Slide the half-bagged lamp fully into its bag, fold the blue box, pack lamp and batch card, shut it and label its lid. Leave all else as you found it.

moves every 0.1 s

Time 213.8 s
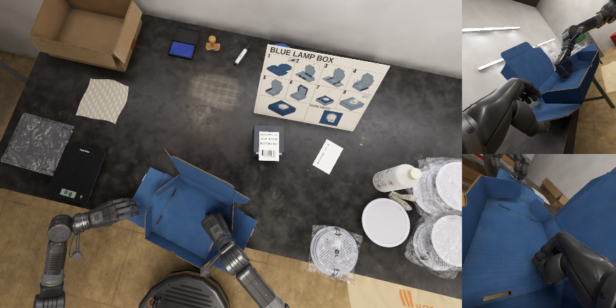C577 R479777249487597520444476579000t510542619i521547624m502550624r487550622l472553610e549746160 L411761258559579518425562477052t515488624i521421625m504420625r487421621l472418609e343769176

Rt502521490i498488494m501494498 L525477522500508502500t500495500
Rt501511495i499495497m501496499 L528476510500508503500t500495500
Rt500501500i499504502m501498501 L531475499499508505500
Rt500495502i499508504m501499502 L534476492499508507500t501495500
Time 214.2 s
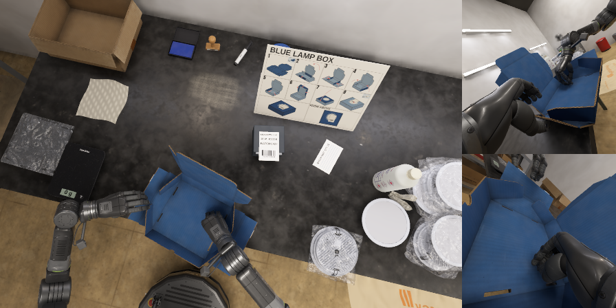C577 R480777249487597520444476579000t510545618i521543623m502551624r487550622l472553610e549746160 L422752261556582510419557485051t515487624i521421625m504420625r487421621l472418609e350762190

Rt500495501 L536479490499509509500
Rm500500501 L537484489499509510500t501495500
Rm500500501 L539488488499509512500
L540493487499510513500
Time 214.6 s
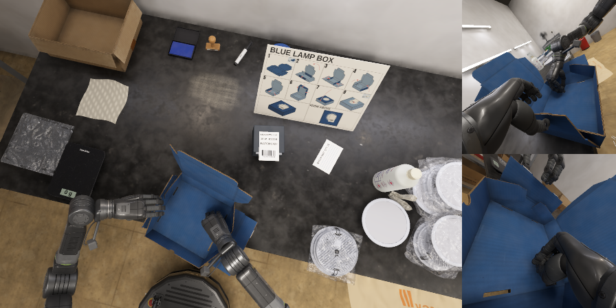C577 R480777249487597520444476579000t510541619i520546624m503550624r487550622l472553610e549746160 L436746257544590503410544495049t515485624i521421625m504420625r487421621l472418609e358755200

L530496490500510510500
L508498496500508504500
L487498502500504498500
Rm500499501 L475498506500500492500
